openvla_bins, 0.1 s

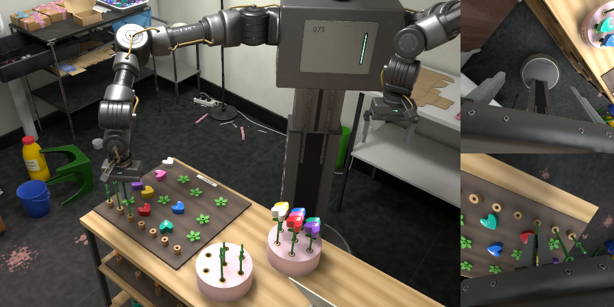R -316 126 1362, -1 80 60, -100 -5 5, 5. L 439 -42 1263, 0 80 60, -100 -5 6, 110. Camera 1043, 0 -80 -60

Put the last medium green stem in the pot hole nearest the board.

128 125 126 128 128 128 15 128 128 128 128 128 128 255
